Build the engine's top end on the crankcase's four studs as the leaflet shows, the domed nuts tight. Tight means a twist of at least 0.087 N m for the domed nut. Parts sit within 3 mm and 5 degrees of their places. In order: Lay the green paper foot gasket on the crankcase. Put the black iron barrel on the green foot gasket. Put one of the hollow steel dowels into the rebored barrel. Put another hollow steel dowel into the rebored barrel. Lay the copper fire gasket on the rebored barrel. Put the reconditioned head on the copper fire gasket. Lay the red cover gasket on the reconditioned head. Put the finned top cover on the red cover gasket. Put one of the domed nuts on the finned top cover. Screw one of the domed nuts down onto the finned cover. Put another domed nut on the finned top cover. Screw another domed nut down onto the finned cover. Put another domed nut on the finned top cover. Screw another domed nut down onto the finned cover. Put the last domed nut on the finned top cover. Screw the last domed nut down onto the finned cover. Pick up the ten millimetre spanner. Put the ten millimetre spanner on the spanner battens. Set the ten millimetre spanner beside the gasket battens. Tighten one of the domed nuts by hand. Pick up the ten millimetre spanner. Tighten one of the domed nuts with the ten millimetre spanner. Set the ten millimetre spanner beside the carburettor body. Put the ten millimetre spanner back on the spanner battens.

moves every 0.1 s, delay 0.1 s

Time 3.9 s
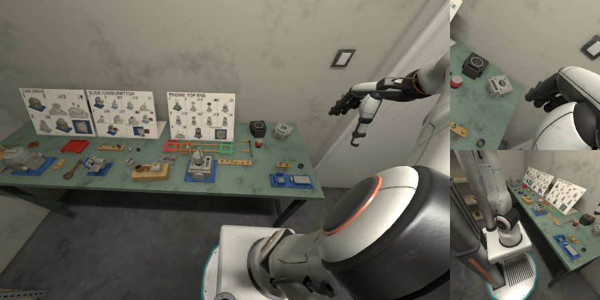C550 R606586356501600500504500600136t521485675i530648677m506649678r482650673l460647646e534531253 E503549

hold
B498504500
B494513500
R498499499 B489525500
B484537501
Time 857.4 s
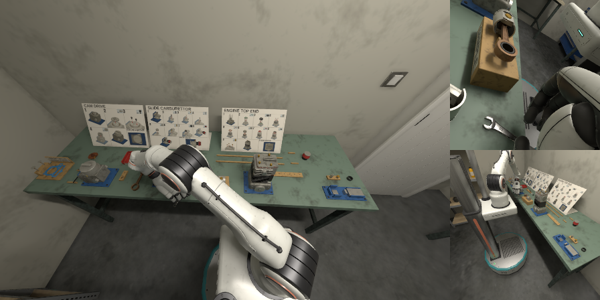C550 R438699341504600498591495458011t524544655i525590656m509562605r486557594l470556584e475580304 E503549

hold
hold
hold
hold
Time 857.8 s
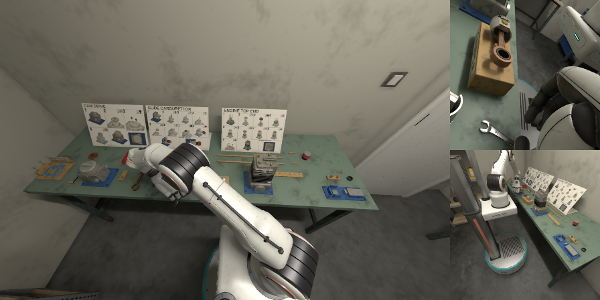C550 R438696341505600498591495458011t524544655i525590656m509562605r486557594l470556584e476579303 E503549

B499500500
B491500500
B476500500
R501498497 B460500500
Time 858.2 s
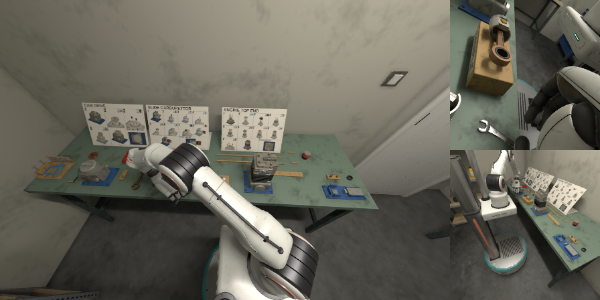C550 R438696341505600497591495458011t525544655i525590656m509562605r486557594l470556584e476579304 E503549

B451500500
B449500499
B454500499
B465500500
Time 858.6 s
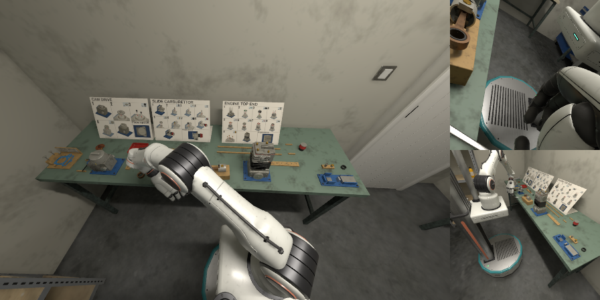C550 R438696341505600498591495458011t525544655i525590656m509562605r486557594l470556584e476579306 E503549

B481500501
hold
hold
hold
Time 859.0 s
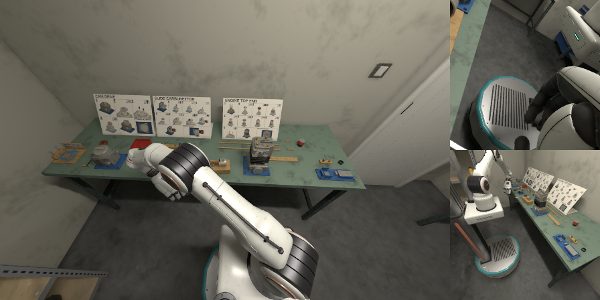C550 R438696341505600498591495458011t525544655i525590656m509562605r486557594l470556584e476579303 E503549

hold
hold
Rt500498502i499502503m499500502
Rt500489512i498516516m499501518
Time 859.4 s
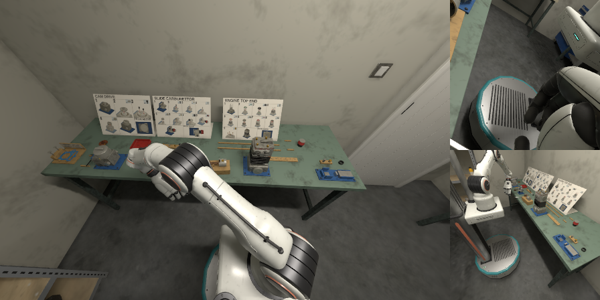C550 R438696341505600498591495458011t525544655i525590656m509562605r486557594l470556584e476579303 E503549

Rt500472521i500536522m497523552
Rt500456519i505549516m499564567
Rt499458510i509540505m500581552
Rt497468500i508517499m502564521
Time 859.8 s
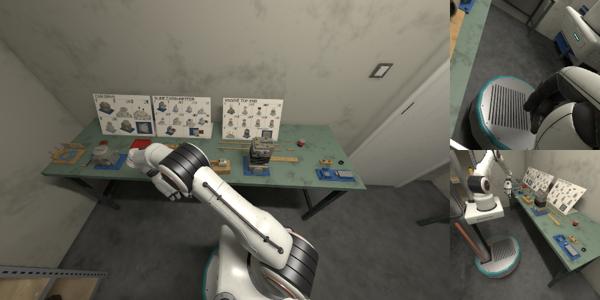C550 R438696341505600498591495458088t524508677i526635679m506600669r486557594l470556584e476579303 E503549

Ri506507498m502531502
Rt498493498m501511499
hold
Rt499500500i500505499m500499500
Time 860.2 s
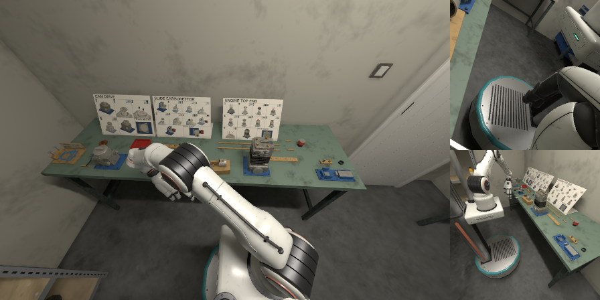C550 R438696341505600498591495458136t522485675i533642679m509648678r486557594l470556584e476579303 E503549

R502500500500499502500t500506501i500498499m500492500
R503500500501497506500t500511501i500492499m500488500
R505500500501495510500t500511501i500489500m500488500
R506500500501494512500t500512500i500489500m500488500
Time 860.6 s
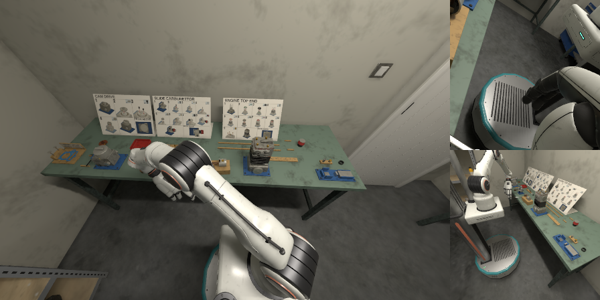C550 R438697341499600499592500461124t522493677i533637678m509639678r486557594l470556584e477577303 E503549

R506501501501494514500t500512500i500488500m500488500
R506501502501493515500t500511500i500489500m500488500
R507501502501492515500t500512500i500489500m500488500
R507502502501492515500t500511500i500488500m500488500
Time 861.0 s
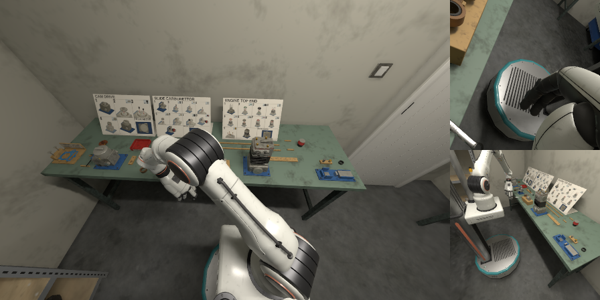C550 R439698342478598499593521471096t522507677i533623678m509624678r486557594l470556584e485565301 E503549

R507502502501493515500t500510500i500489500m500488500
R507502502501493515500t500510500i500488500m500488500
R507502502501492515500t500510500i500488500m500488500
R507503502501492516500t500510500i500488500m500488500
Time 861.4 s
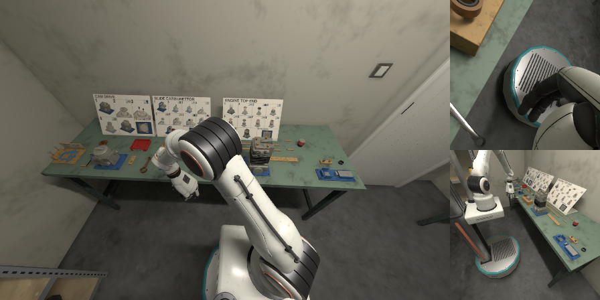C550 R440699343457590497589542482068t521520677i533609678m508609678r486557594l470556584e493556299 E503549

R507503502501493516500t500510500i500487500m500488500
R507503502501493515500t500510500i500487500m500488500
R506504502501494515500t500510500i500494500m500495500
R506504502502495515500t500511500i500495500m501495500
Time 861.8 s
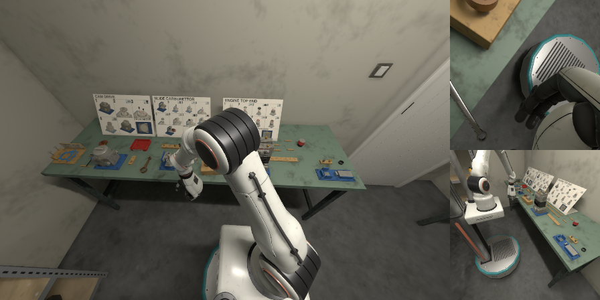C550 R441701344437578492578562492040t521532677i533593678m508594678r486557594l470556584e501551299 E503549

R506504503502496515500t500501500m500499500
R505503503502497514500t500502499i500496499m500495499r500500497l500500498
R505503502502498513500t500503500i500499500m500498500r500499500l500500501
R505502502502499511500t500505500i500499500l501500500
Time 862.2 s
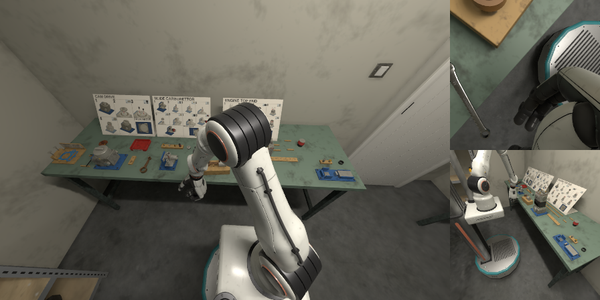C550 R442702346423563490563578498031t521538676i533589678m509590678r486557592l470556583e506550302 E503549

R504502502502500510500t500506500i500499500m500500499r500501497l501501498
R503503502502501510500t500502500i500501500m500501500r500500501l500500501
R503503501502502510500r500500501
R503503501501502509500l500499502
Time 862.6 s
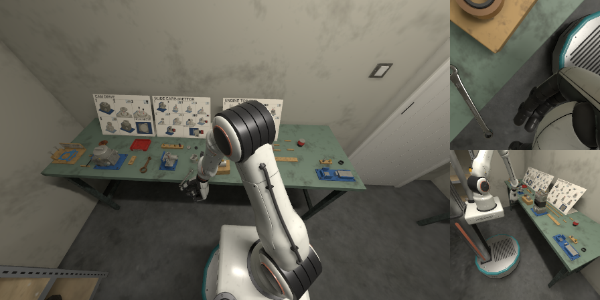C550 R443703347414551492551586500025t522543677i533589678m509590677r486557592l470556583e509551306 E503549

R503502502501503509500
R502502502502504510500
R502503502502506510500
R502504501502507511500
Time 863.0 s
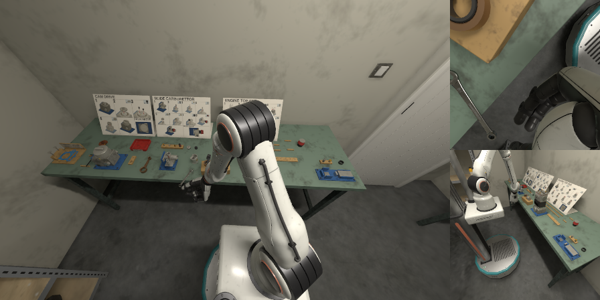C550 R444704348408539498539592500027t522543677i533590678m509591678r486557594l470555584e511553310 E503549

R501503502503509511500
R502503502503511511500
R501502503502513511500
R501503503501514510500
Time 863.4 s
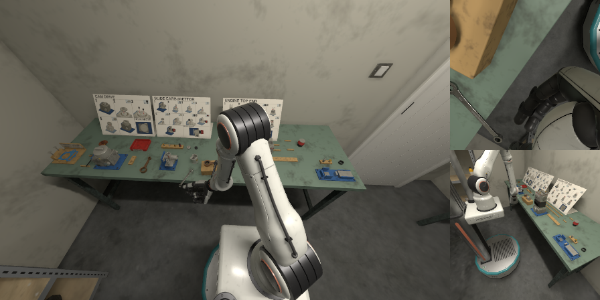C550 R444705350404523512523597499027t522543677i533590678m509591678r486557594l470555584e510557315 E503549

R500503503501514509500
R500502502502514508500
R500501501501512506500
R500501501500510505500
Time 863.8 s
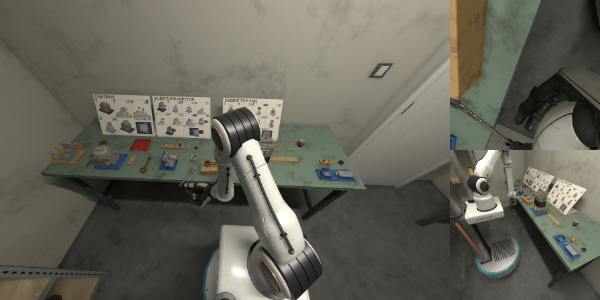C550 R444706353406511532511599498027t522543677i533590678m509591678r486557594l470555584e507563318 E503549

R499500501500507503500
hold
hold
R500499499
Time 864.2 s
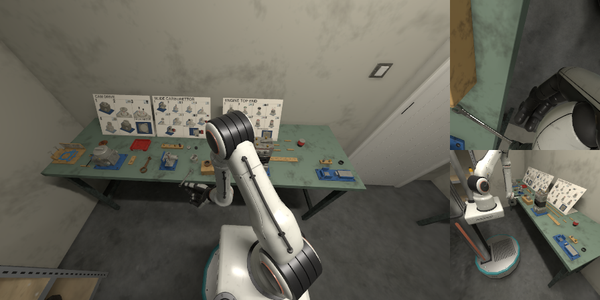C550 R444706354408508539508600497027t522543677i533590678m509591678r486557594l470555584e503565318 E503549

R494500502
R488500505
R485501507500501501500
R485501507
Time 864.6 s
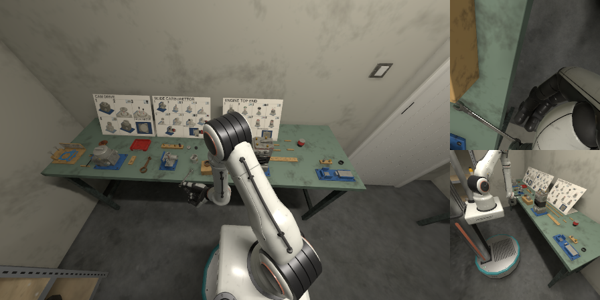C550 R440706355408508539507600497027t522543677i533590678m509591678r486557594l470555584e502565318 E503549

R486501506
R487500506
R493500503
hold
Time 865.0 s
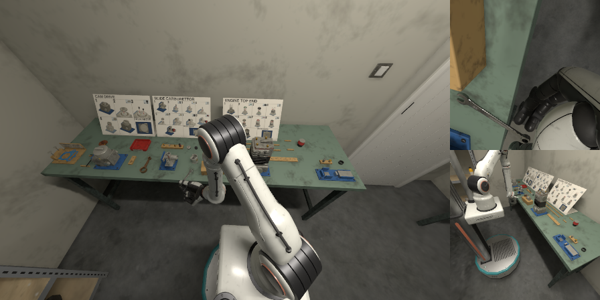C550 R434707358409507540506600497027t522543677i533590678m509591678r486557594l470555584e498567317 E503549

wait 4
R501499500
hold
hold
R500500500
hold
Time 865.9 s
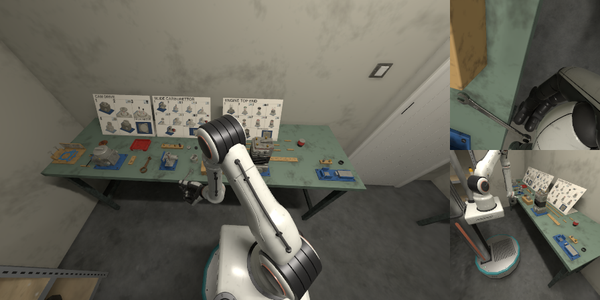C550 R434707358409508540507600497027t522543677i533590678m509591678r486557594l470555584e498567317 E503549

hold
Rt500505500i500494500m500495500
R501498500
Rt500505500i500494500m500495500
Rt500505500i500494500m500495500
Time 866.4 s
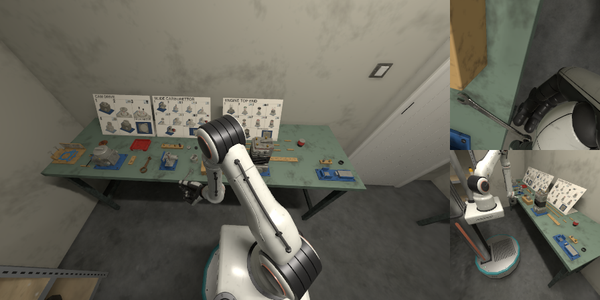C550 R434707359409508540507600497019t522546677i534586678m509587678r486557594l470555584e498567317 E503549

Ri500494500m500495500
Rt499504500i500494500m500495500
Rt499505500i500494500m500495500
Rt500505500i500494500m500495500
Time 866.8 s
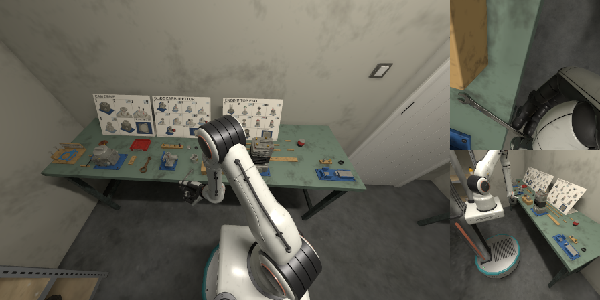C550 R434707359409508540507600497008t522551677i534579678m509581678r486557594l470555584e498567317 E503549

Rt500505500m500495500
Rt500500499i500498499m500495500
Rt500505498i499496498m500499499r500500499
Rt501509497i499495498m500498498r500500496l501501496
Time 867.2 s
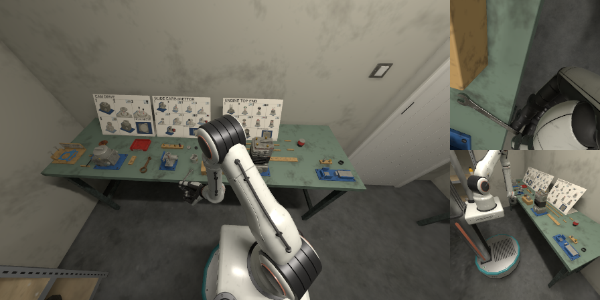C550 R434707359409508540507600497002t521553677i534575679m509577679r486557594l470555584e498567317 E503549

Rm500499498
Ri499496499r500500496
Rt500507498r500500496l501501496
Rr500500496
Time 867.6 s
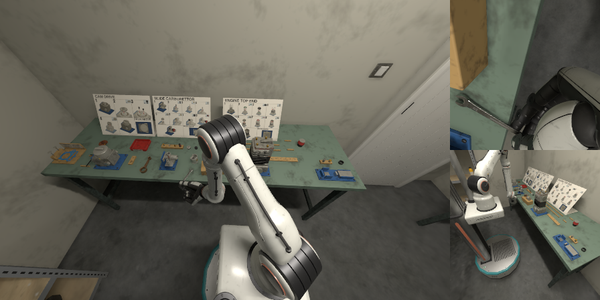C550 R434707359409508540507600497000t522555676i534575679m509578678r486557590l470556581e498567317 E503549

hold
Rr500501496l500501497
hold
Rr500501496l500501497
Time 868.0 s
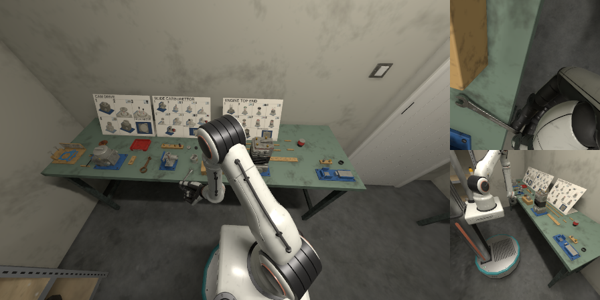C550 R434707359409508540507600497000t521555676i534575679m509578678r486557585l470557577e498567317 E503549

hold
Rr499502498l500501498
hold
hold
R501496499r500502499
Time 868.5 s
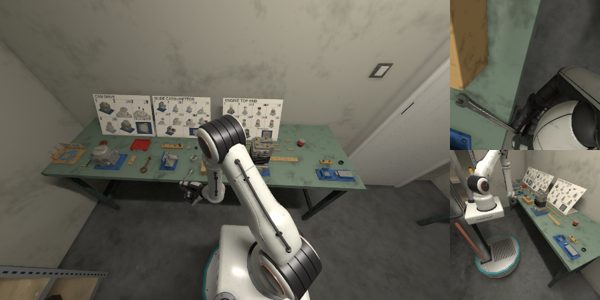C550 R434707359409508540507600497000t521555676i534575679m509578678r486559581l469559573e498567317 E503549

R501492499
R501490500
R501489500
R500488499501500500500
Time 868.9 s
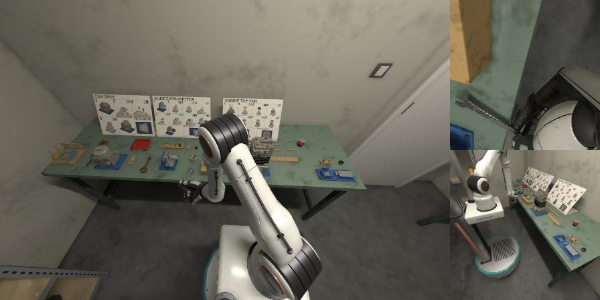C550 R434704359409508540507600496000t521555676i534575679m509578678r486560580l469559573e499565315 E503549

R500489499
R500490500
R501492500
R501494499
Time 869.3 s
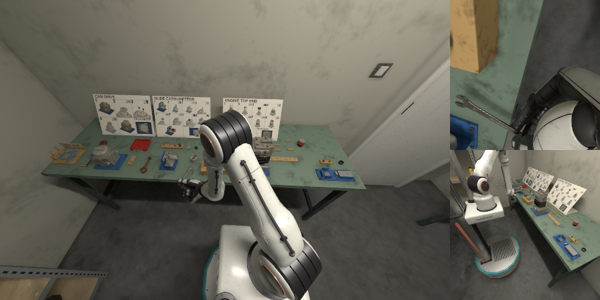C550 R434700359409508540507600497000t521555676i534575679m509578678r486560580l469559573e501561313 E503549

hold
hold
hold
R501493500
R501485501
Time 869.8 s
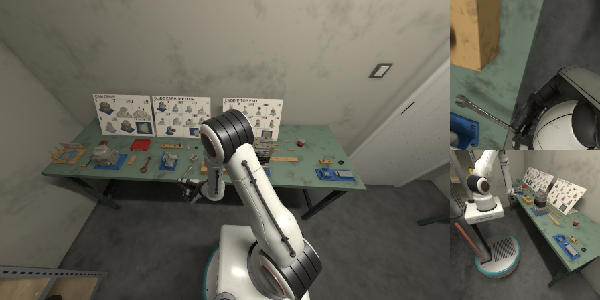C550 R434699359409507540507600497000t521555676i534575679m509578678r486560580l469559573e501560312 E503549

R501477501
R501472501
R502468503500499500500
R504466504500498500500
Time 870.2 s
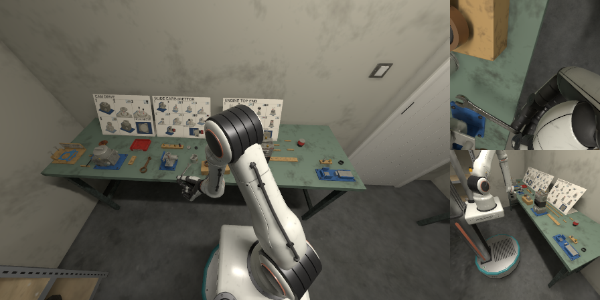C550 R434690359409508540507600497000t521555676i534575679m509578678r486560580l469559573e506553307 E503549

R507465507500496501500
R509466510500494501500
R512467512501492501500
R514468514501490501500
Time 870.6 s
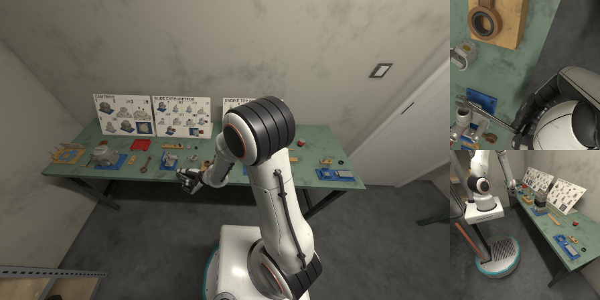C550 R437676362407508535507600497000t521555676i534575679m509578678r486560580l469559573e516544299 E503549

R516469516501489502500
R517470519501488502500
R519469520500487501500
R521468521500486501500
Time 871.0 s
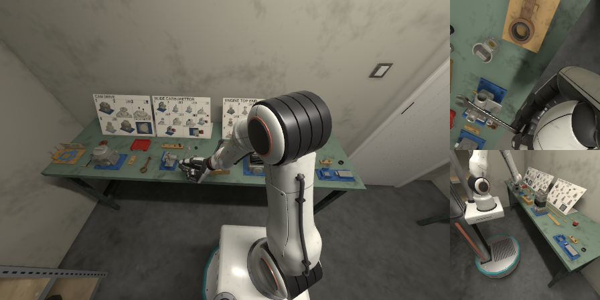C550 R443663368402507521506600499000t521555676i534575679m509578678r486560580l469559573e525540296 E503549

R521467521501485502500
R520469520501486502500
R519472518500487501500
R516476515500489501500
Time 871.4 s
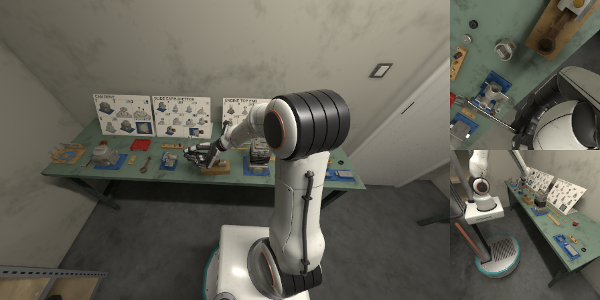C550 R451649375400506501506600500000t521555676i534575679m509578678r486560580l469559573e532540298 E503549

R511482511501492502500
R507487507501494502500
R504493503
hold
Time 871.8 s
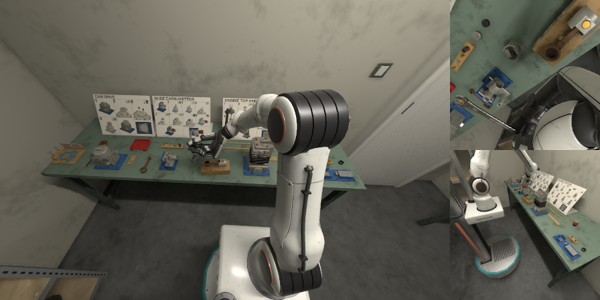C550 R456641380401506488506600501000t521555676i534575679m509578678r486560580l469559573e534541301 E503549

hold
hold
hold
hold
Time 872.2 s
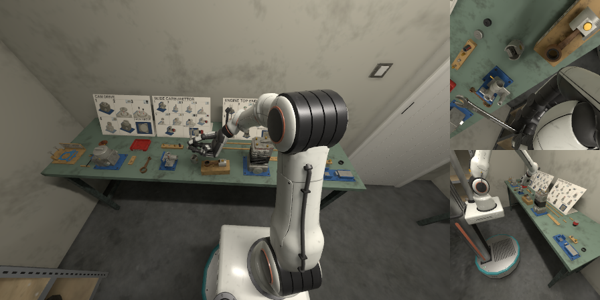C550 R456641380401505488505600501000t521555676i534575679m509578678r486560580l469559573e534542302 E503549

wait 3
B504500500
B516500500
R501499500 B533500500
B546500500
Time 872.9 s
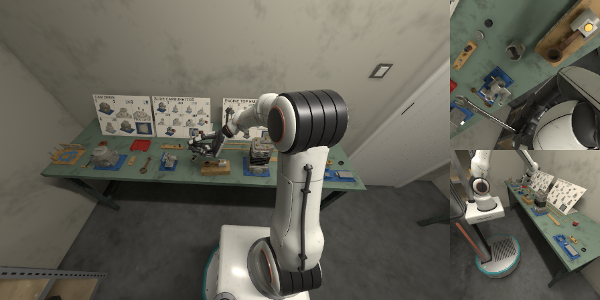C550 R456640381401505488505600501000t521555676i534575679m509578678r486560580l469559573e534542303 E503549

Rt500506498m499496498 B551500500
B549501500
B540501500
B525500500
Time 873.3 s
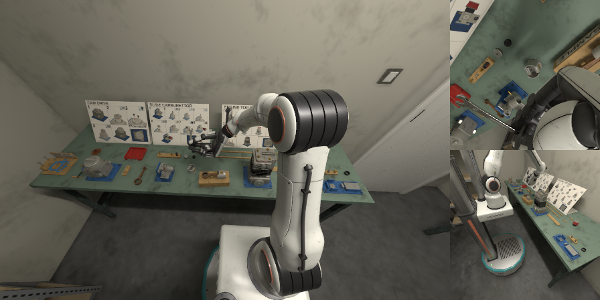C550 R456641380401505488505600501000t521555676i534575679m509577677r486560580l469559573e534542301 E503549

B510500500
hold
hold
hold
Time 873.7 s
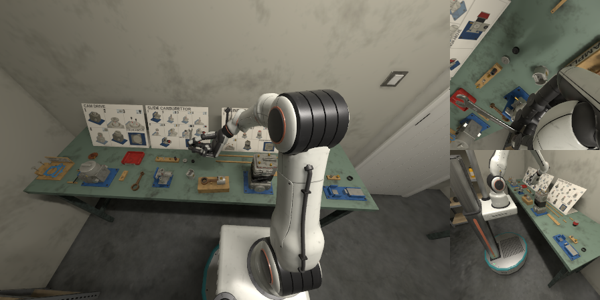C550 R456640380401505487505600501000t521554676i534575679m508577677r486560580l469559573e534541301 E503549

hold
hold
hold
R503498497500497500500
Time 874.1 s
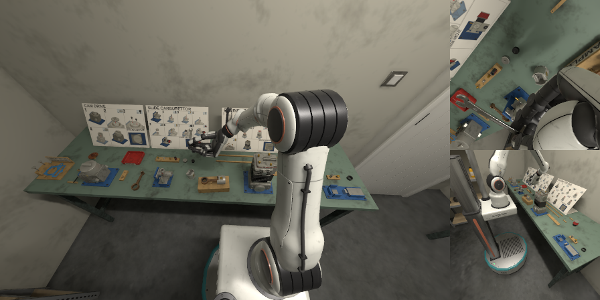C550 R456641380401505488505600501000t521554676i534575679m508577677r486560580l469559573e534542302 E503549

R506498495500494500500
R509498493500491500500
R510497490500488500500
R513497487500483501500
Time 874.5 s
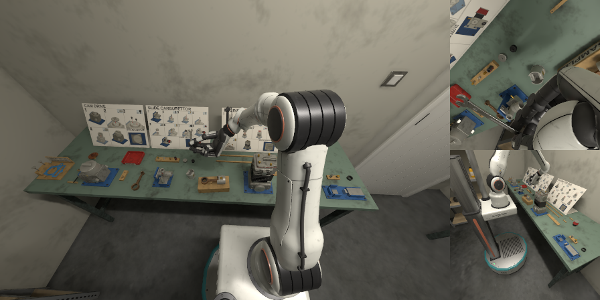C550 R458640378402505480505600501000t521554676i534575679m508577677r486560580l469559573e534542303 E503549

R515497486501480501500
R517497485500479501500
R517497483500478501500
R517497483500477501500m500498499
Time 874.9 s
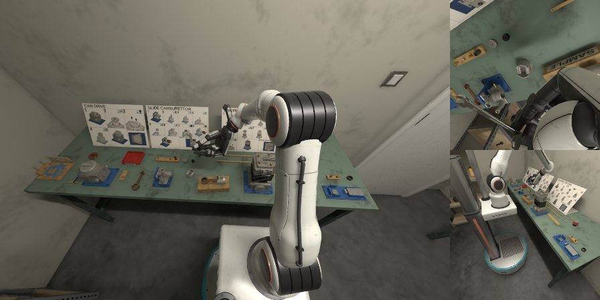C550 R465639371411506455505600502000t521554676i534575679m508577677r486560580l469559573e535546309 E503549

R517497483500476501500
R517497483500476501500
R516498483500477501500
R517498483500477501500
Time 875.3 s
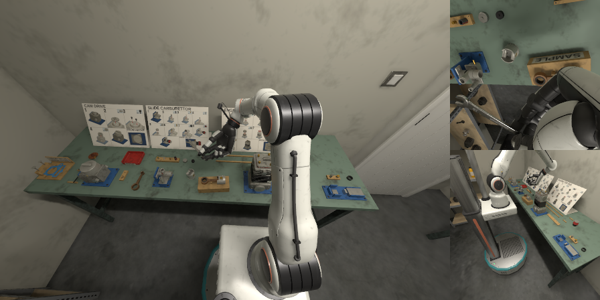C550 R473639363430506428504600504000t521554676i534575679m509577677r486560580l469559573e534551315 E503549

R518498483499476501500
R518498483499476501500
R518499483500476501500
R518499483500477501500
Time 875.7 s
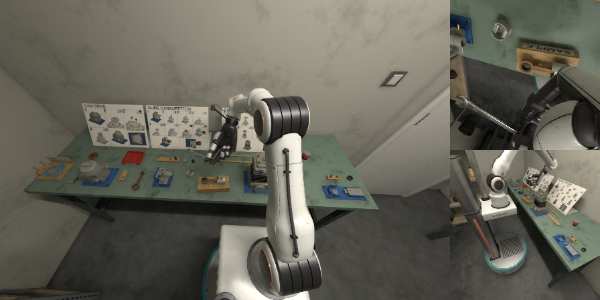C550 R482638355458506410503600505000t521554676i534575679m509577677r486560580l469559573e531554318 E503549

R519499483499477501500
R519500482499476501500
R518500483499476501500
R514499487500477500500
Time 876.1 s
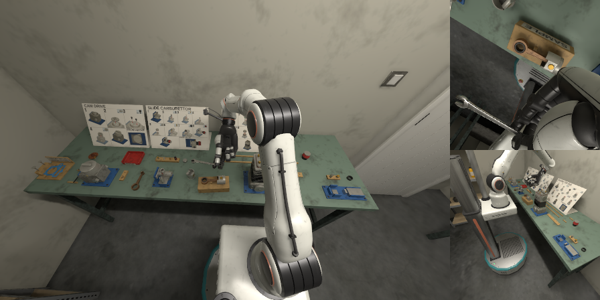C550 R492638347490506401501600506000t521554676i534575679m509577677r486560580l469559573e527555319 E503549

R511499491500476500500
R508499494500476501500
R506499496500477501500
R504499498500478501500
